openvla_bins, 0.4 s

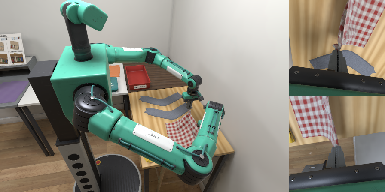R 346 231 959, -1 80 60, 98 -11 15, 1. L 305 76 1150, 0 78 62, -98 11 -15, 2. Base. Camera 1739, -1 -79 -62

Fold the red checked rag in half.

179 147 156 128 128 128 0 178 148 155 128 128 128 3 128 128 128
